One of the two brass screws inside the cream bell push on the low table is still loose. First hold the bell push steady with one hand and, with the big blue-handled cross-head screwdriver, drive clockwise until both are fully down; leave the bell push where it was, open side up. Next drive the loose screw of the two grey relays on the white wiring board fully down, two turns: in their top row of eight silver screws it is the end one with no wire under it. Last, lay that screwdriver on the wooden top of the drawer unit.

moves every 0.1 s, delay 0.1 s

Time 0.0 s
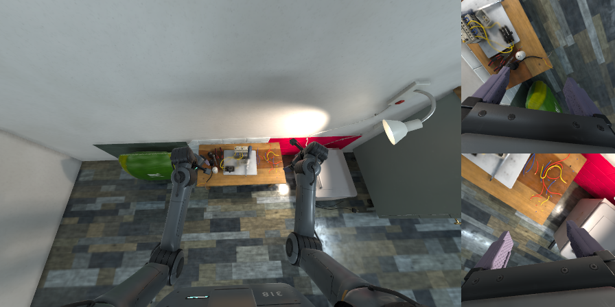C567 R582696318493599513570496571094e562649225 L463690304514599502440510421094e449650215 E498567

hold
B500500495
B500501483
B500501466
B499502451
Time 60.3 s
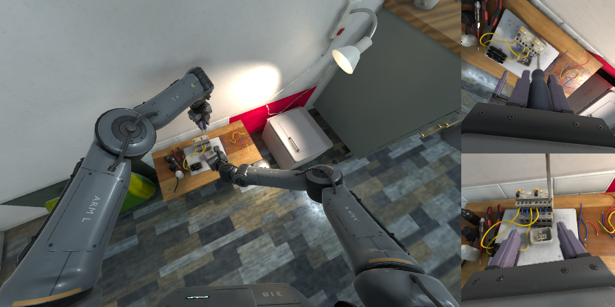C567 R472695334454557568583500556064e572618274 L467663356500600499574501567030e447569287 E498567

L498513496500558502500e501505500
L498513497500558502500e500505499
L498513497501557502500e497506501
L498513496501558502500e496506501
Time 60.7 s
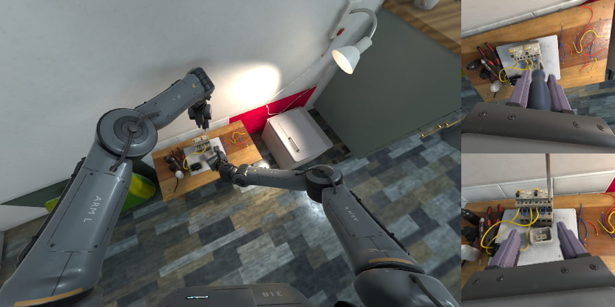C567 R472695334454557568583500556064e572618274 L467663356499600499600501491030e448569286 E498567

L498513497501558503500e496504500
L498513497500558503500e498505499
L497513497501558503500e495506501
L497513497501558502500e493505501
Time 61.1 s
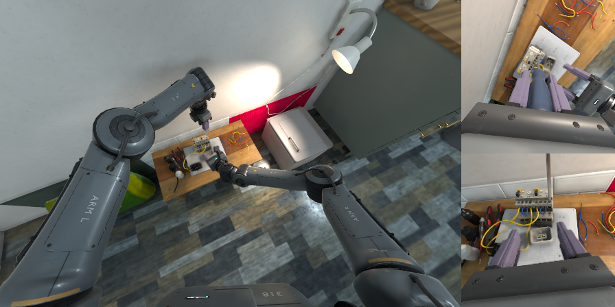C567 R472695334454557568583500556064e572618274 L467663356498600501560502420030e447569287 E498567

L497513498501554502500e494504501
L497513498501535503500e498504501
L498513498502515503500
hold
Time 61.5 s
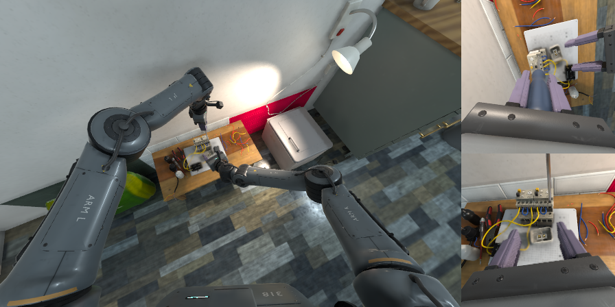C567 R472695334454557568583500556064e572618274 L467663356499600502496502400030e445569287 E498567

hold
L498508498
L498503498
L498498499501503501500
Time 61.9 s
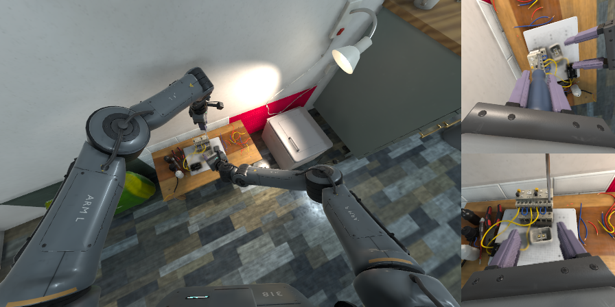C567 R472695334454557568583500556064e572618274 L467663355498600502494502400030e444568287 E498567

L498492499
L499487500
L500486501
L500489500
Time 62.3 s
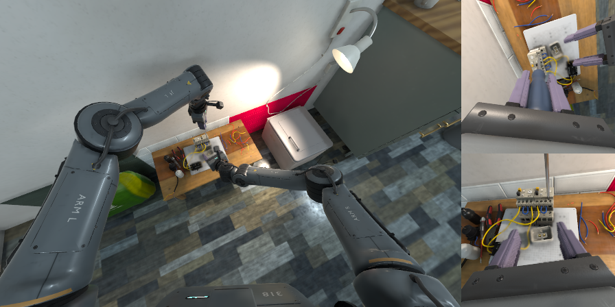C567 R472695333454557568583500556064e572618275 L467660355497600503491503400030e442565287 E498567

L500493500
L500496500
hold
hold
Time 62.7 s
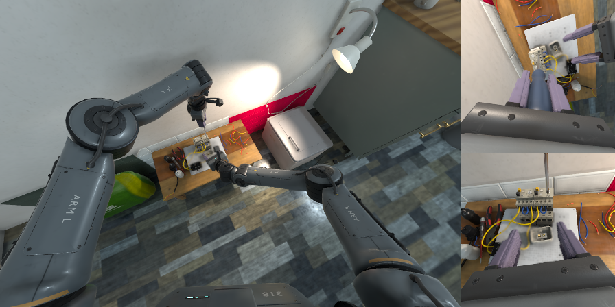C567 R472695333454557568583500556064e572618275 L467656355497600503491503400030e442563287 E498567

hold
R507500497499503500500 L499494498501497499500
R516499492498507499500 L499486495502493498500
R531498485496514499500 L502475492505487496500
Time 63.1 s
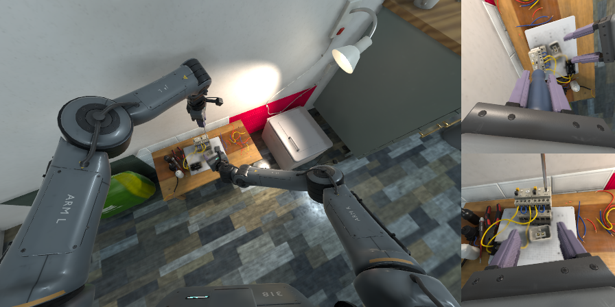C567 R474695332457558569585500553064e573618274 L467654355498600504494504400030e440562287 E498567

R545497479494520499500 L507468488507482494500
R553497475493523499500 L514468485508480493500
R554496473493524498500 L520472483508479492500
R555497473493524498500 L523474483507479491500
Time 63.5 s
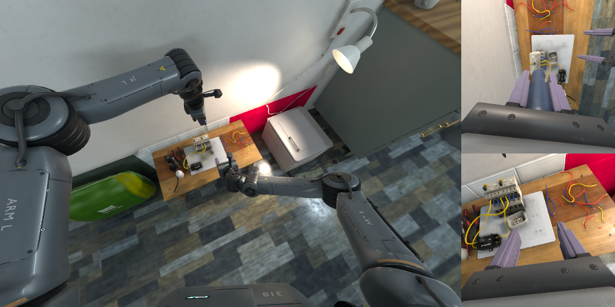C567 R494693323479565573597502526064e585620270 L471641349504599516522515404030e424553284 E498567

R555496473493524498500 L522476484507479490500
R554497472493520498500 L520479485507479490500
R553499471493515498500 L519484485506479489500
R554501470493506499500 L519489485505479488500
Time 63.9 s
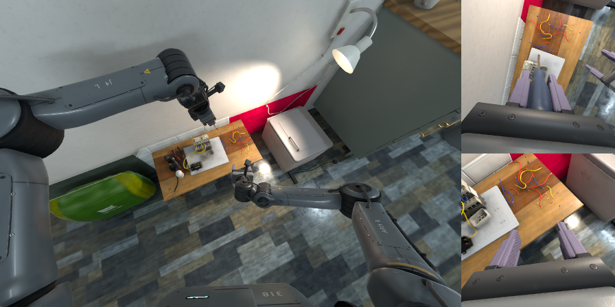C567 R517691311503573568600501494064e598622262 L480631342512595529554519418030e414551281 E498567

R555502470492498500500 L519494485505480487500
R555503469492495500500e553490449 L519495485505481486500
R554503468492494500500e549485448 L518496485505481486500
R551503469492494500500e544475455 L516495486505481487500
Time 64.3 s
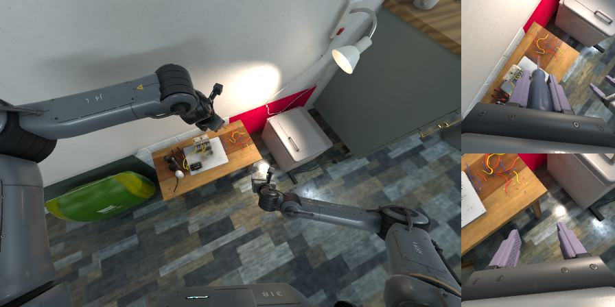C567 R541692297503581559600500496064e619619245 L488628336519589542579511439030e408554280 E498567

R548502473492494500500 L515495487505482488500
R536501481494496500500 L511495492503486491500
R522501488497498500500 L506498495502492494500
R508501495 L502499498
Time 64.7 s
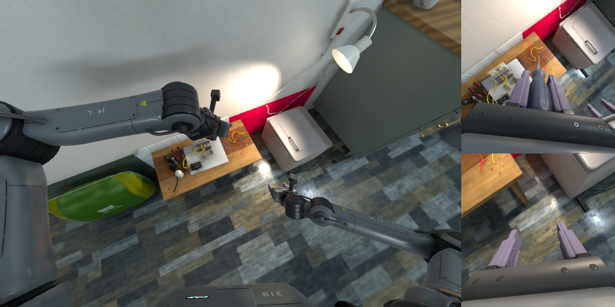C567 R559693287498586551600500504064e635607230 L494626331522583552592501460030e407556280 E498567

R500501498499500500500 L499500499500499499500
R499501500
L500500501
R501500501
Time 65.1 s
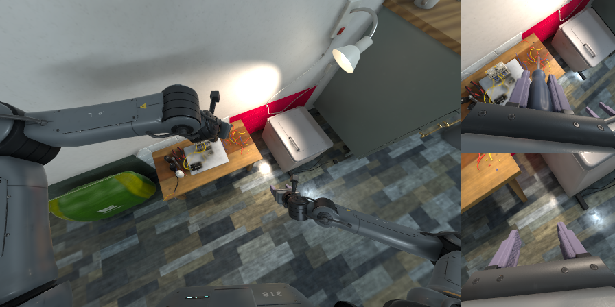C567 R561693286498587550600500504064e637605229 L494626330523582553592499462030e408557280 E498567

hold
E492492
E469470
E440442
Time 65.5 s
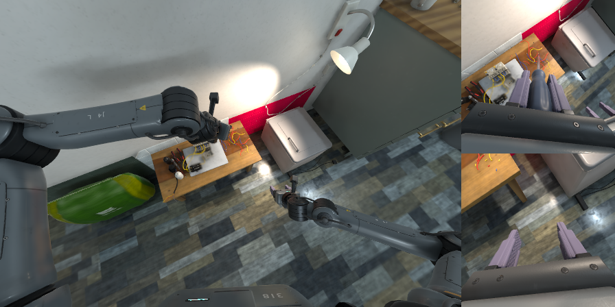C566 R560693287497587550600500506064e637605231 L493626330522582553593499463030e407557278 E497566

E420423
E421424
E443446
hold
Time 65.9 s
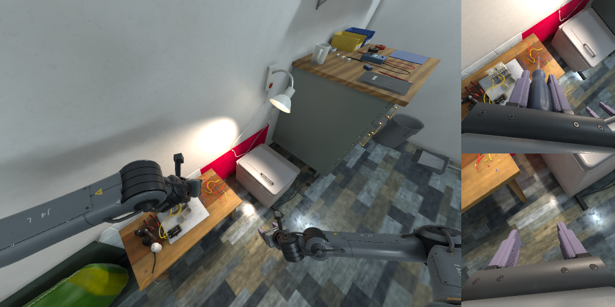C549 R541699297482587547593500536064e631610268 L464632318504582557600499494030e398563242 E479549

hold
hold
hold
hold
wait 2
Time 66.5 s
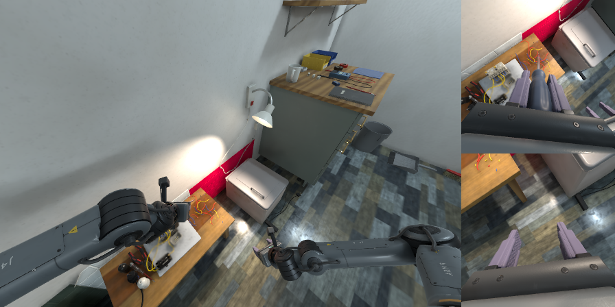C545 R536700299479587545590500543064e628612276 L458633315500582557600499501030e397564234 E475545

R500499500 L500498500
R500496500e500495500 L500496500e501494500
R500492500e500491500 L500492500e501490500
R500488501e500487500 L500488500e501488500
R500486500e500485500 L500486500e500486500
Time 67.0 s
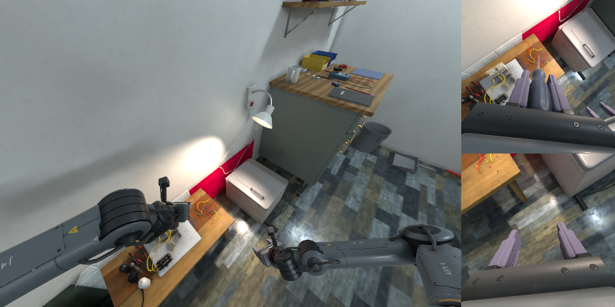C545 R536700299479587545590500543064e628612276 L458633315500582557600499501030e397564234 E475545

R500482500e500482500 L500482500e500482500
R500480500e501480500 L500479500e501479500
R500477500e501478500 L500476500e501478500
R500473500e501476501 L500474500e501476500
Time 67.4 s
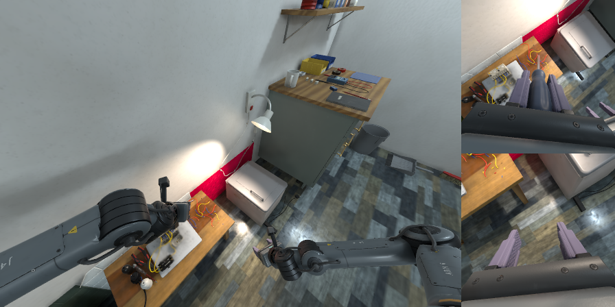C545 R536700299479587545590500543064e628612276 L458633315500582557600499501030e398564234 E475545

R500475501e501477501 L500475500e500477500
R500478501e501479500 L500477500e500479500
R500480500e500479500 L500479500e500480500
R500480499e500479500 L500480500e500479500
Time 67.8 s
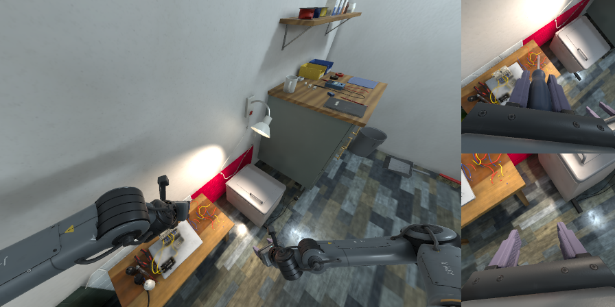C545 R536698299479587545590500543064e629611276 L458631314500582557600499501030e398563234 E475545

R500479500e500479500 L500480500e501479500
R500479500e501479500 L500479500e501479500
R500480500e500480500 L500480500e500480500
R500481500e500480500 L500481500e500480500
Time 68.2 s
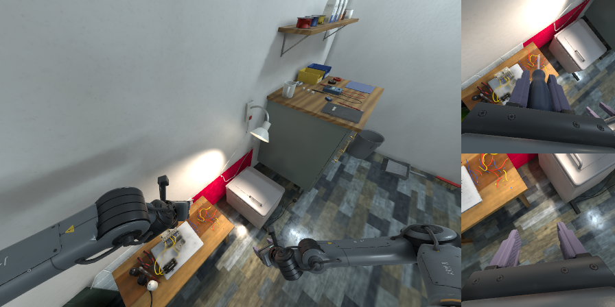C545 R536698299479587545590500543064e629611277 L458631314500582557600499501030e398563234 E475545

R500480500e500480500 L500480500e500480500
R499480500e500480500 L500479500e500480500
R500479500e500479500 L500478500e500479500
R500480500e501479500 L499479500e500479500
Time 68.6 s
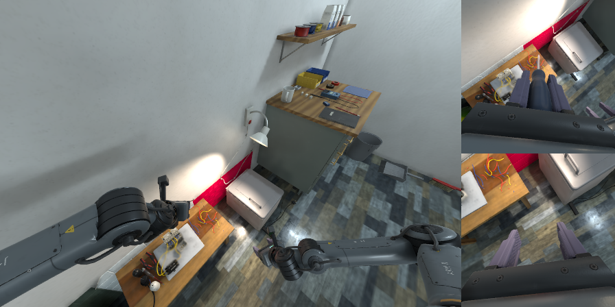C545 R536698299479587545590500543064e629611277 L458632314500582557600499501030e398563234 E475545

R500480501e501479500 L500480500e500479500
R500479500e501479500 L500479500e501479501
R500479500e501479500 L500479500e501479501
R500479500e501479500 L500478500e500479500
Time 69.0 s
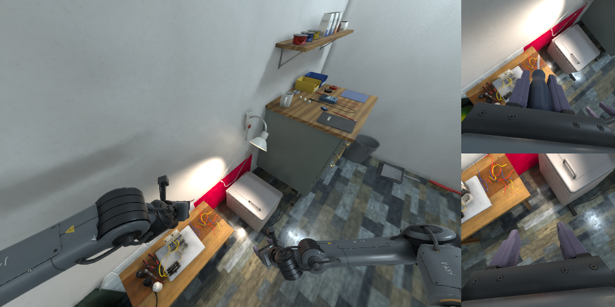C545 R536698299479587545590500543064e629611276 L458632314500582557600499501030e398563234 E475545

R500479500e500479500 L500479500e500479500
R500479500e500479500 L500479500e501479500
R500480500e500479500 L500480500e501480501
R500479500e500479500 L500479500e500479501
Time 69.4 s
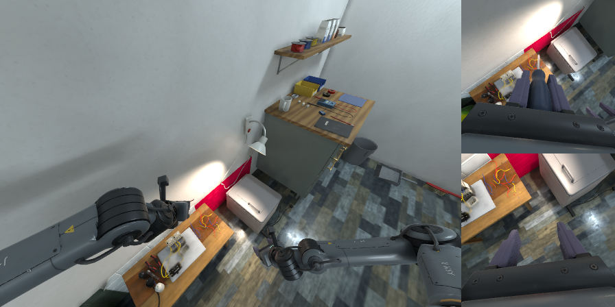C545 R536698299479587545590500543064e629611276 L458631314500582557600499501030e398563234 E475545

R500479500e500479500 L500479500e500479500
R500479500e500479500 L500479500e500479500
R500480500e500479500 L500479500e500479500
R500479501e500479500 L500478500e500479500
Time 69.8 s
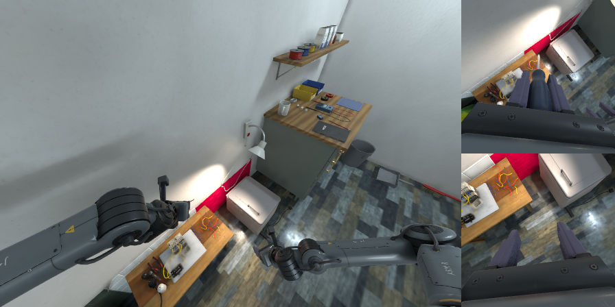C545 R536698299479587545590500543064e629611276 L458632314500582557600499501030e398563234 E475545

R499478500e501479500 L500478500e501479500
R500480500e500479500 L500480500e501479500
R500480500e500479500 L500480500e500479500
R500478500e501478500 L500478500e500478500
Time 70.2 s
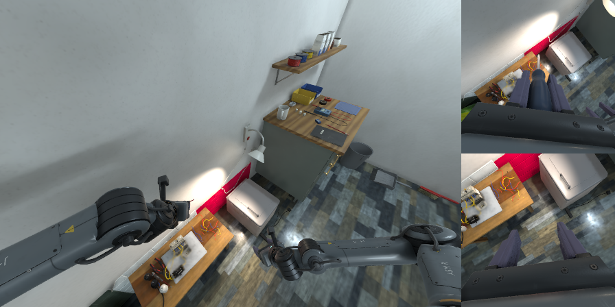C545 R536698299479587545590500543064e629611276 L458632314500582557600499501030e398563234 E475545

R500478500e501478500 L499478500e500478500
R500479500e500479500 L500479500e500479500
R500481500e500480500 L500481500e501480501
R500484500e499481500 L500484500e501482501
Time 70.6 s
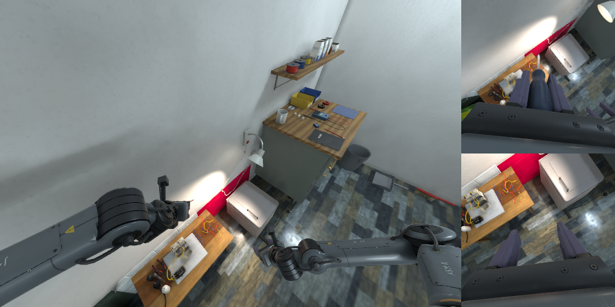C545 R536698299479587545590500543064e629611276 L458632314500582557600499501030e397563234 E475545

R500488500e499485499 L500487500e500486501
R499492500e500490500 L500491500e501491500
R500495500e500495500 L500495500e500495500
hold
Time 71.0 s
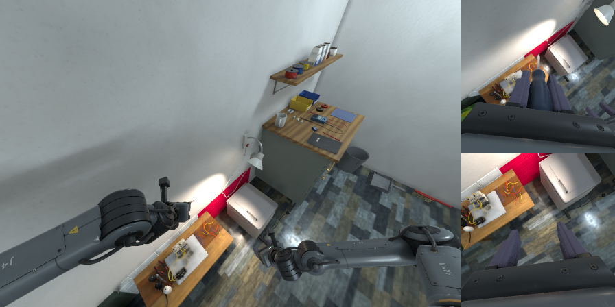C545 R536700299479587545590500543064e628612276 L458634314500582557600499501030e398564234 E475545

hold
hold
hold
B501498496
B503494486
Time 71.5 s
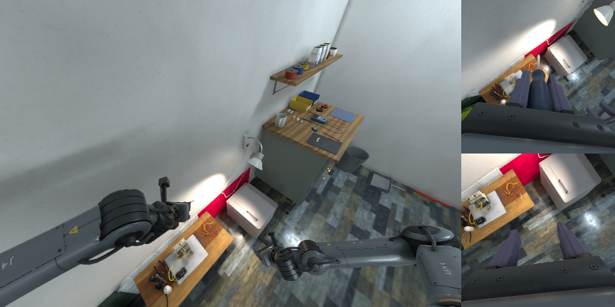C545 R536700299479587545590500543064e628612276 L458633315500582557600499501030e397564234 E475545

B506489473
B508484461
L501499501 B510479451
B512475442
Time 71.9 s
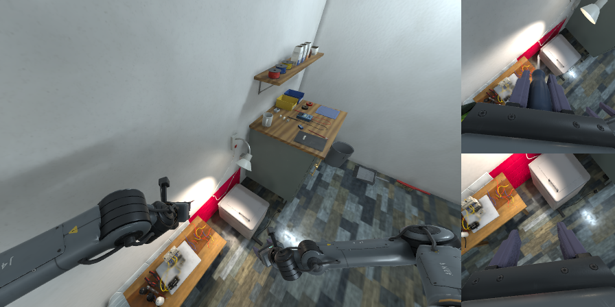C545 R536700299479587545590500543064e626612277 L458633315500582557600499501030e396564231 E475545

B514472434
B516470428
B517468425
B517468425
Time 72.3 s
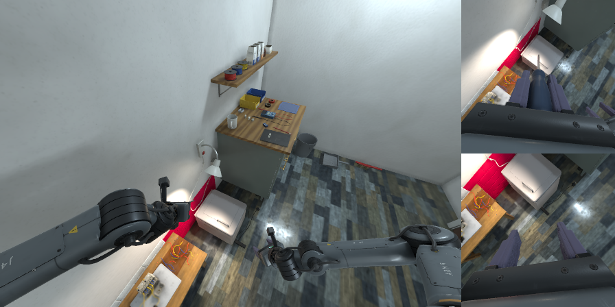C545 R536700299479587545590500543064e625612278 L458633315500582557600499501030e395564229 E475545

B516469426
B515470429
B514472434
B513476442
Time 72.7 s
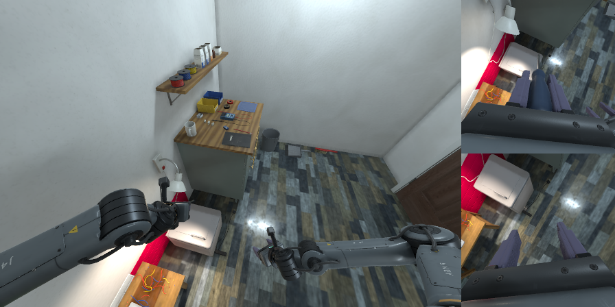C545 R536700299479587545590500543064e625612278 L458633315500582557600499501030e396564229 E475545

B511480452
B508484462
B506489473
B503495486
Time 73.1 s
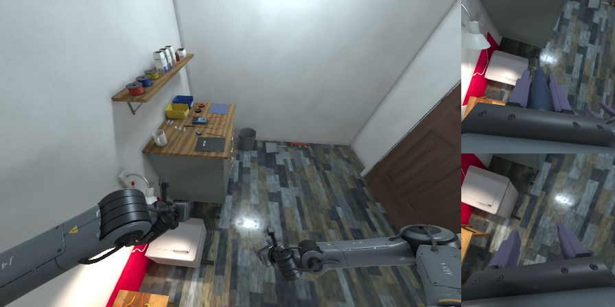C545 R536700299479587545590500543064e628612276 L458633315500582557600499501030e397564234 E475545

B503498496
B508497501
B516493501
B525488500
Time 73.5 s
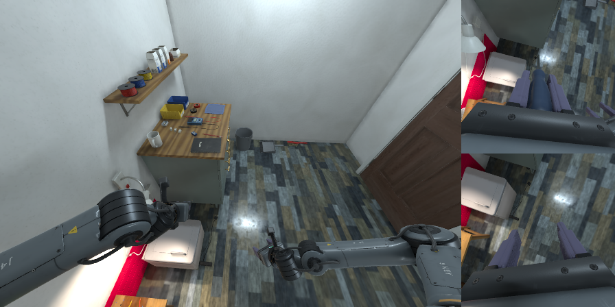C545 R536700299479587545590500543064e629612276 L458633314500582557600499501030e398564233 E475545

B532484499
B540480499
B546478500
B551475500
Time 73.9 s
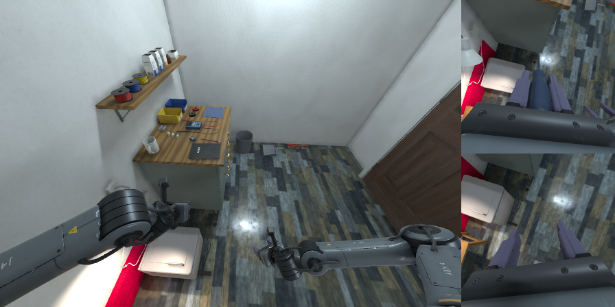C545 R536700299479587545590500543064e628612274 L458633314500582557600499501030e397564231 E475545

B555473500
B558472499
B560471499
B561470500
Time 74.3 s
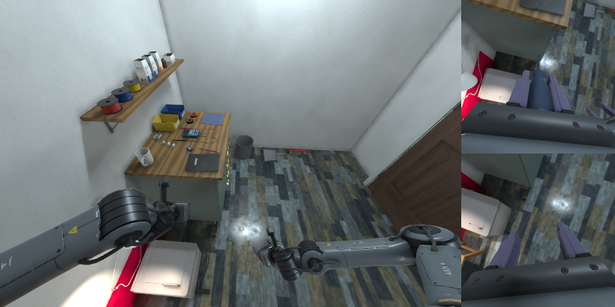C545 R536700299479587545590500543064e628612273 L458633314500582557600499501030e397564230 E475545

B561471500
B560472500
B557473499
B553474499
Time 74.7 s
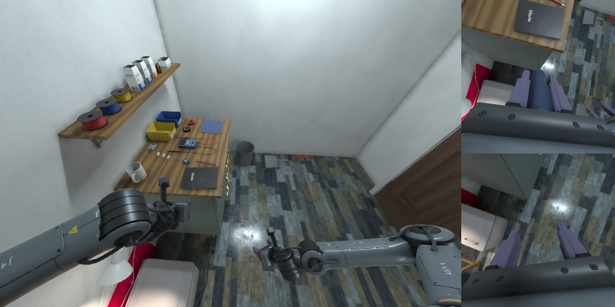C545 R536700299479587545590500543064e628612273 L458633315500582557600499501030e397564230 E475545

B548476500
B542479500
B536483500
B529487500
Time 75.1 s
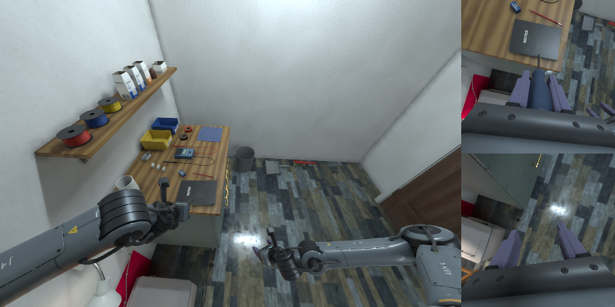C545 R536700300479587545590500543064e628612274 L458633315500582557600499501030e397564232 E475545

B521490500
B512494500
hold
hold
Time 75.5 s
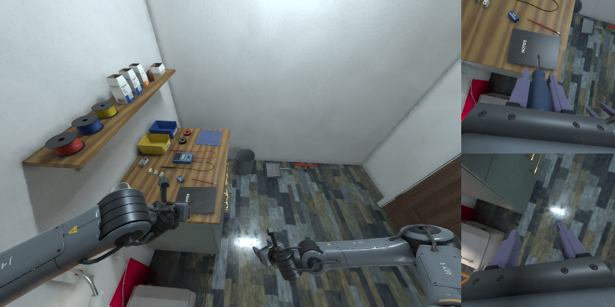C545 R536700300479587545590500543064e628612276 L458633315500582557600499501030e397564234 E475545

hold
hold
hold
hold
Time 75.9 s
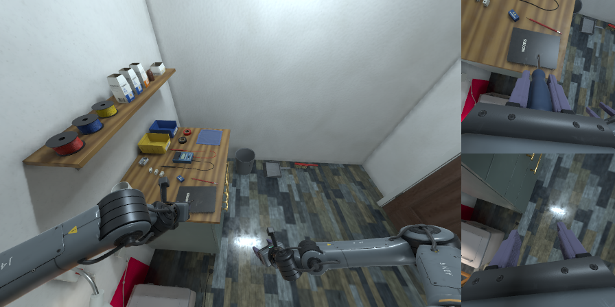C545 R536700299479587545590500543064e628612276 L458633315500582557600499501030e397564234 E475545

L499500500
L495502504502500500500
L489504510504500500500
L476509521507501499500
L465514530510502499500
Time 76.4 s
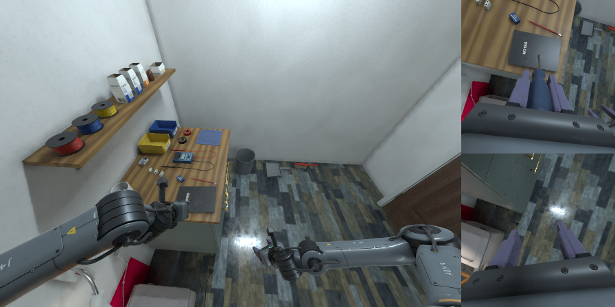C545 R536700299479587545590500543064e628612276 L455634317500580560600499501030e396565233 E475545

L458516534513502500500
L457516536514501500500e485521481
L457517536514501499500e489520484
L458518536514501499500e493521489
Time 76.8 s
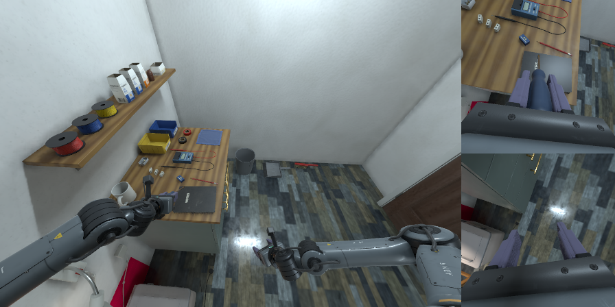C545 R536700299479587545590500543064e628612276 L439641331502569572600499498030e389574225 E475545

L458520536513501500500
L460523536512501500500
L462524536513501500500
L464525534512501500500
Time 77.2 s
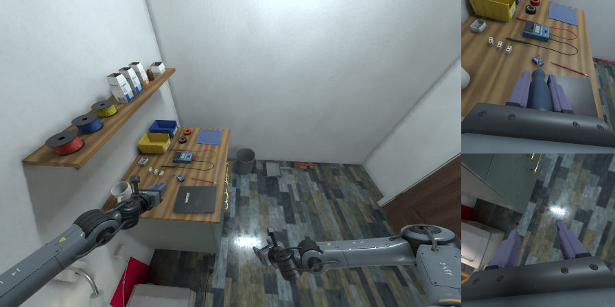C545 R536700299479587545590500543064e628611276 L420650347504555584600499497030e389584223 E475545

L470526527510501500500
L478528521508501500500
L489531511
L498532503
